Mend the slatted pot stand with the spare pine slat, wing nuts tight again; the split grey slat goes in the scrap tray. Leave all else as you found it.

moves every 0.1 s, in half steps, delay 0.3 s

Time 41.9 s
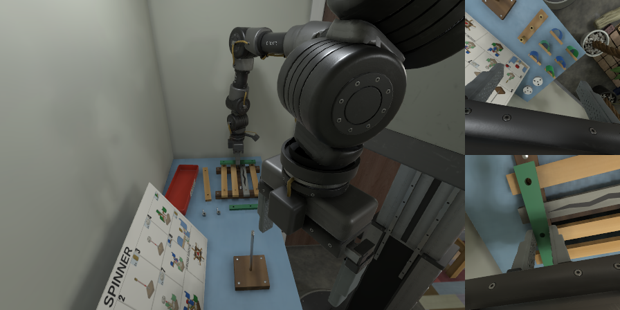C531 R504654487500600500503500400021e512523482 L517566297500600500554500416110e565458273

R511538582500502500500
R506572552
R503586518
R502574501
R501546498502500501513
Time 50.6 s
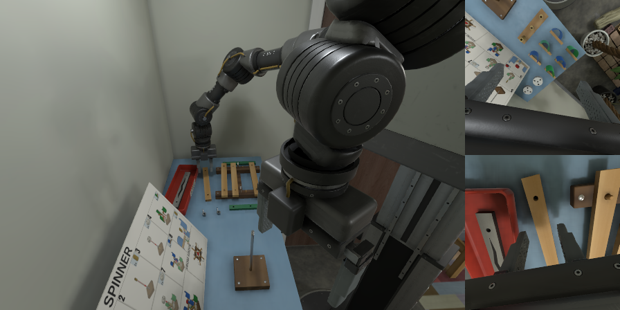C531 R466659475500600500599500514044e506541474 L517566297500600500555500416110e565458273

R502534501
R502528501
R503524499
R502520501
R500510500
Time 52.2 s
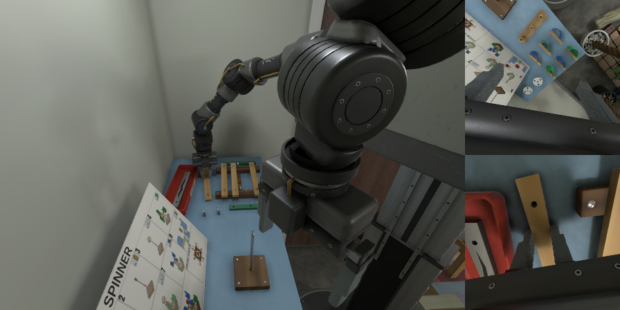C531 R466669475500600500599500514025e505550471 L517566297500600500555500416110e565458273

R506434500
R530424499498504499500
R559418501496508501500
R580422499494508500500
R596430498494510498500
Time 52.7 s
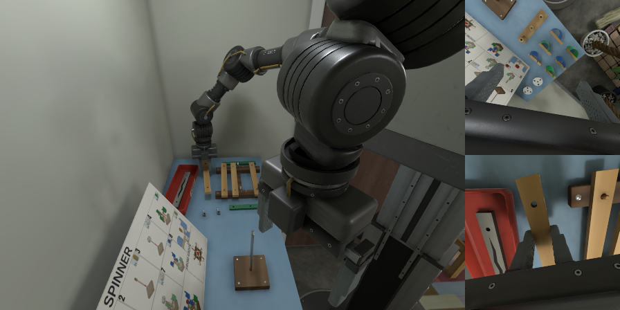C531 R469654475500600500599500513025e507535477 L517566297500600500555500416110e565458273

R606446498499510497500e521412511
R610464499501508496500
R609498501501506498500
R600532504503504499500
R573560503502502501500
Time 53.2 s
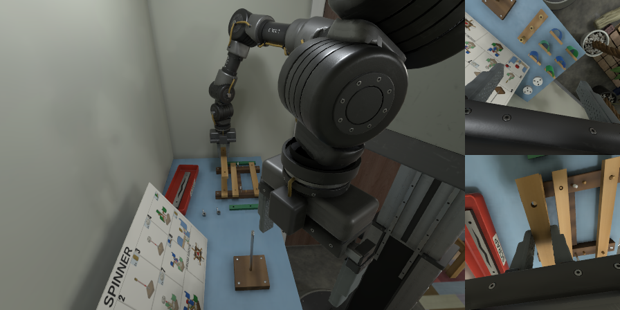C531 R491639475500600498600500506025e511512481 L517566297500600500555500416110e565458273

R543574504502500501500
R520566503
R506552500
R498540499
R501532498
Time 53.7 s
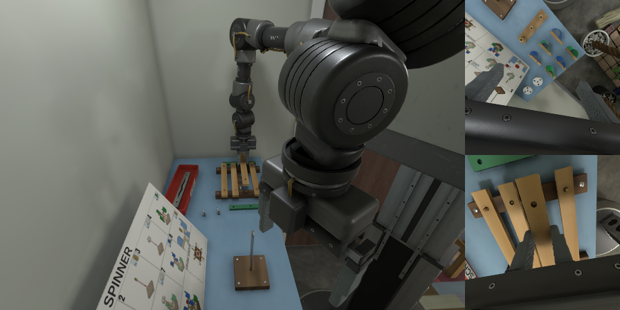C531 R511651476501600500600499503025e512516482 L517566297500600500555500416110e565458273

R501518498
hold
hold
R500498500
hold
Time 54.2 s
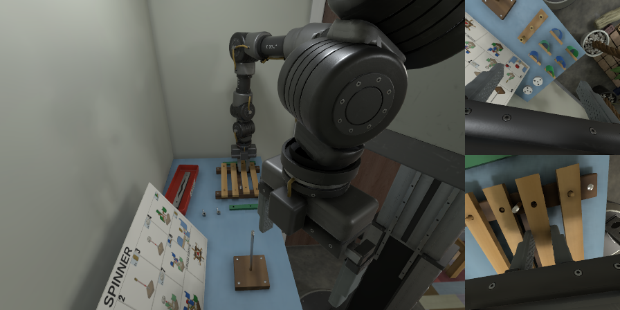C531 R510659476501600500600499503025e512527481 L517566297500600500555500416110e565458273

hold
hold
R503498499
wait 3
R500500500
R500504500
R500506500
R500508500
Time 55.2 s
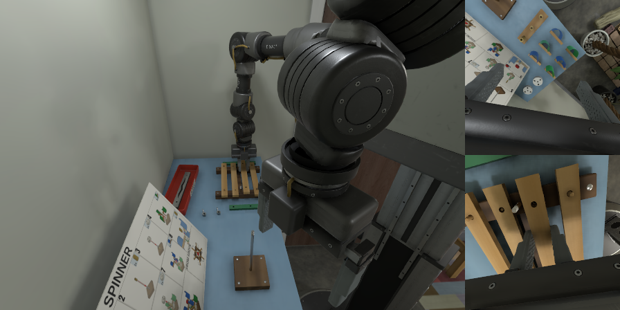C531 R511659476501600500600499503025e512527482 L517566297500600500554500416110e565458273

R500510500
R501510498
R501508498
R500506500
R500504500
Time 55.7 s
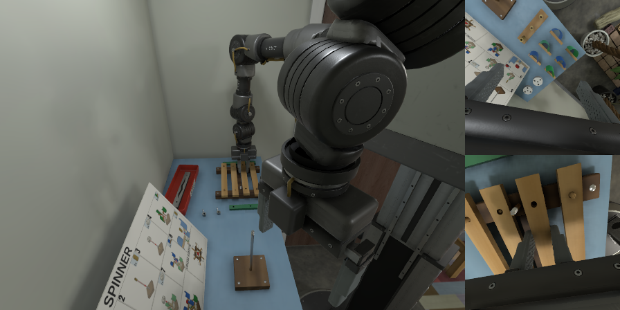C531 R511661476501600500600499503025e512528481 L517566297500600500554500416110e565458273

R500502500
hold
R500500500
hold
R500500500500500500510
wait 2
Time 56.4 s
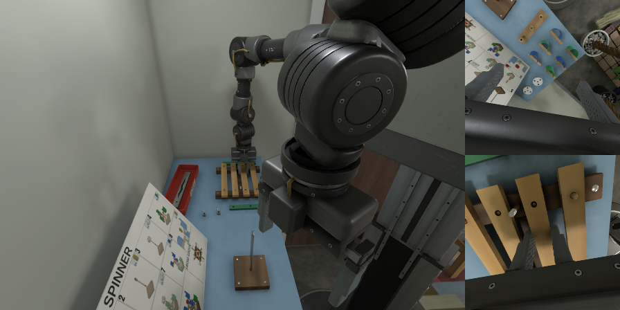C531 R511663476501600500600499503025e512530481 L517566297500600500555500416110e565458273

hold
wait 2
R501486498
R501462498
R500444506501510503505
R499440521502530501500
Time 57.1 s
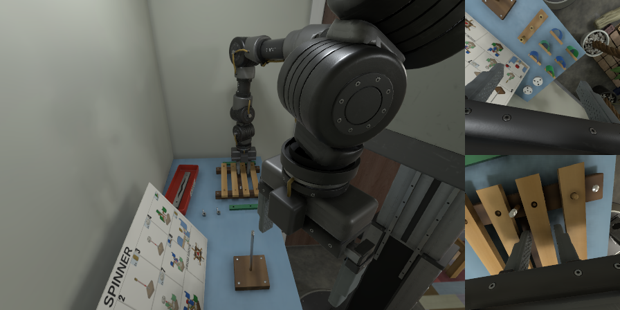C531 R510663476501600500600499503035e512530481 L517566297500600500554500416110e565458273

R501452534500552500500
R501476542498568499500
R499494548498576499500
R498500550500578500500
R500500551500578500500
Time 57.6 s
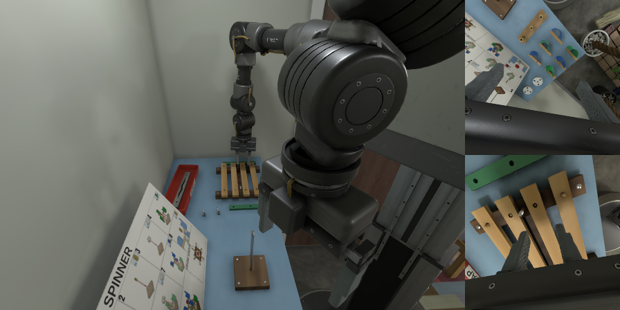C531 R510650480500600501598500482040e512518482 L517566297500600500555500416110e565458273

R500500551500580500500
R501500549502578501500
R501500549502578501500
R502510545500572500500
R499530540499566502500
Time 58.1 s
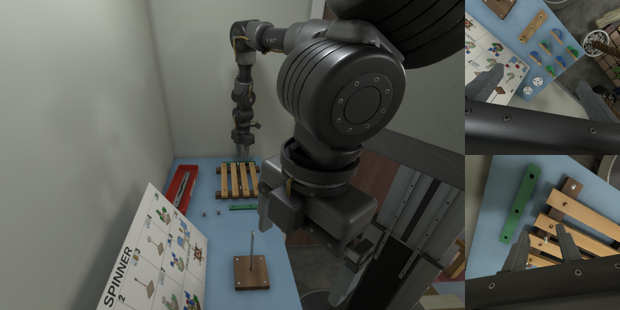C531 R510650493500600500562500421040e512518482 L517566297500600500554500416110e565458273

R499544527500546500500
R500548513500522500500
R501536503
R500516500
R500502500
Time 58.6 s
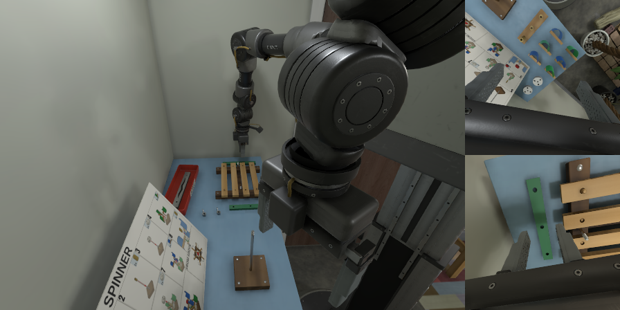C531 R510657504500600500504500400040e513529482 L517566297500600500555500416110e565458273

hold
hold
R487512500500500500497
R475528498
R482538498
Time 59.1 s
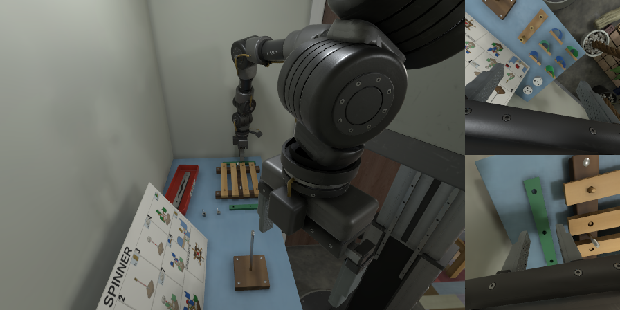C531 R510660504500600500503500400040e513531482 L517566297500600500555500416110e565458273

R494540498
R501526498
hold
R500498500
R500498500502500501463
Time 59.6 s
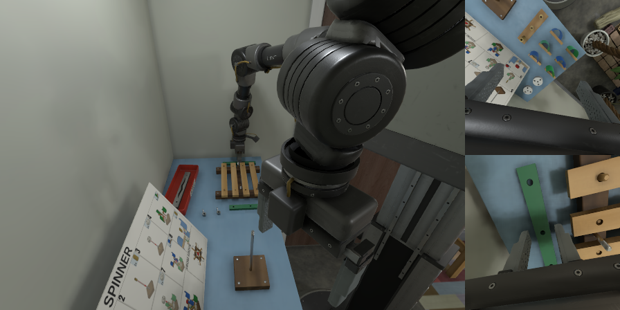C531 R507668504500600500503500400037e514540481 L517566297500600500554500416110e565458273

hold
hold
hold
hold
hold
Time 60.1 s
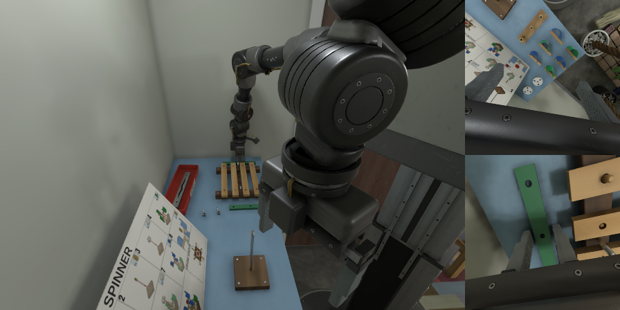C531 R507669504500600500503500400024e514540481 L517566297500600500555500416110e565458273

R500474500
R501446498
R499416489
R499406472
R492432436
R489476406
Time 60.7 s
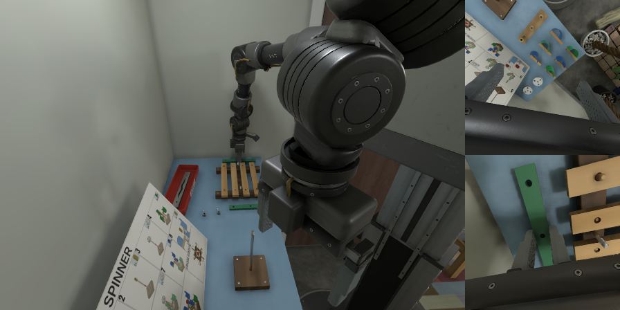C531 R507663504500600501503501400021e513534482 L517566297500600500554500416110e565458273

R492510423
R494524462
R498520487
R499508497
hold
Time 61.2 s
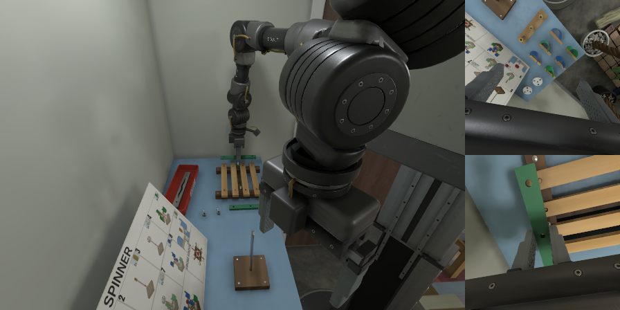C531 R505651487500600501503501400021e512520482 L517566297500600500555500416110e565458273

hold
hold
R501502498
R501506498500498500500
R500510500
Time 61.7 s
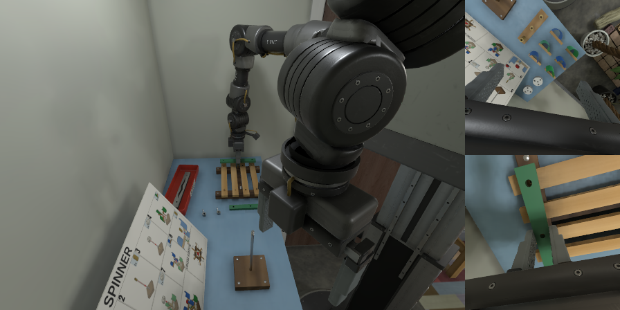C531 R505653487500600500503500400021e512521482 L517566297500600500554500416110e565458273

R500510500
R503510499
R500508500
R500508500
R501508498
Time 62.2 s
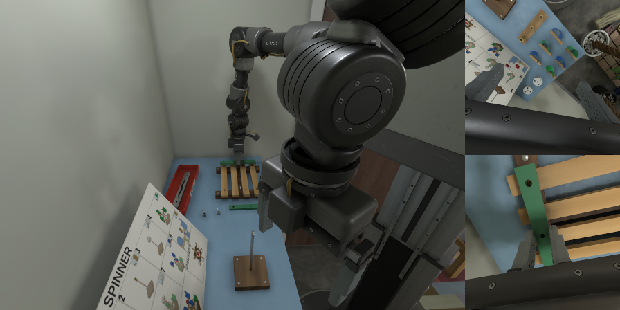C531 R505655487500600500504500400021e512523482 L517566297500600500554500416110e565458273

R501510498
R500510500
R500508500
R501508498
hold
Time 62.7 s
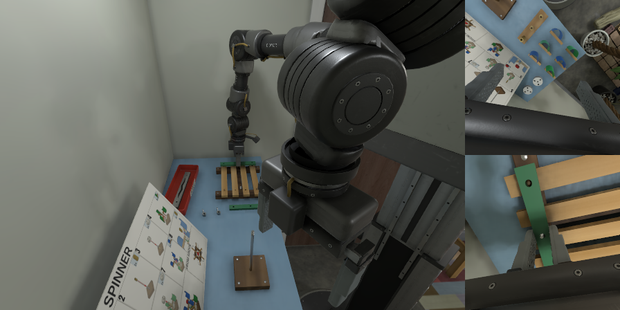C531 R505658487500600501504501400022e512525482 L517566297500600500554500416110e565458273

hold
hold
R501500498498500499517
hold
hold
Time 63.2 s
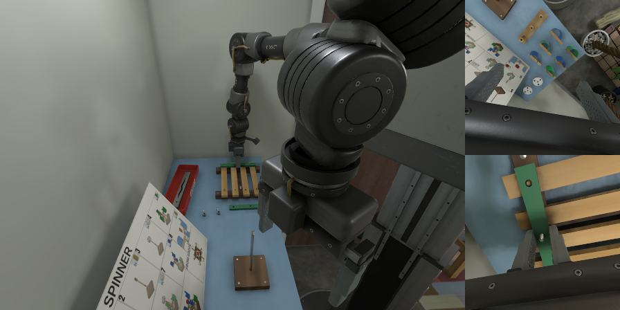C531 R505659487500600501504501400021e512527482 L517566297500600500554500416110e565458273

hold
R501488503
R501462503
R505450479
R515456436
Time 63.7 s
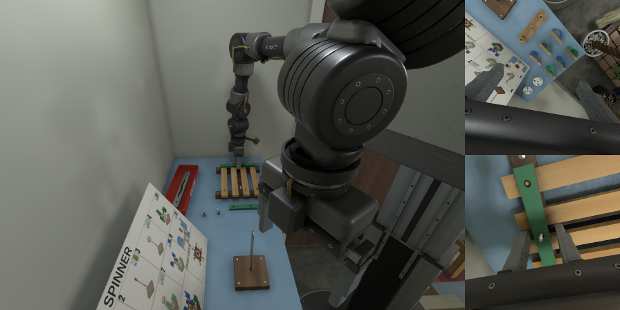C531 R505659486500600500504500400038e512527482 L517566297500600500555500416110e565458273

R524472398
R527488382
R529498377
R527502374
R529502377
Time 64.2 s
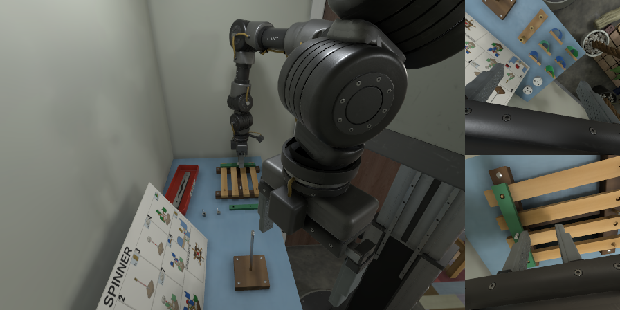C531 R508650471500600500503500400038e512518482 L517566297500600500555500416110e565458273

R529500375
R528508379
R523526394e477592463
R518542422
R507548460
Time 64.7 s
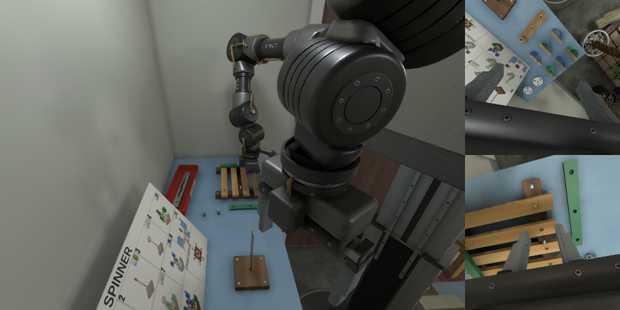C531 R517650435500600500504500400038e509534478 L517566297500600500554500416110e565458273

R504542493
R503522503
hold
hold
hold
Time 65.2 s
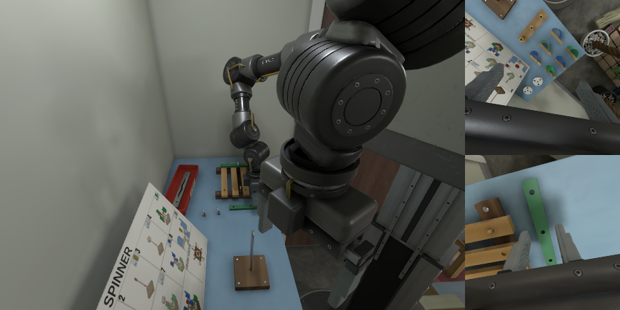C531 R519660424500600500503500400038e506548472 L517567297500600500554500416110e565458273

hold
R498500499
R498502499
hold
hold
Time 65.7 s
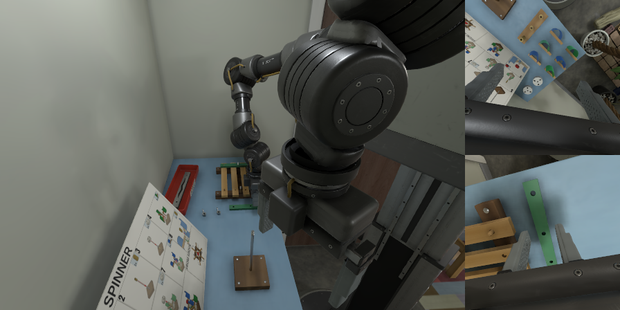C531 R519660424500600500504500400038e506548472 L517566297500600500555500416110e565458273

hold
R485512501500500500496
R474526502
R480536502
R493538502
R500526500
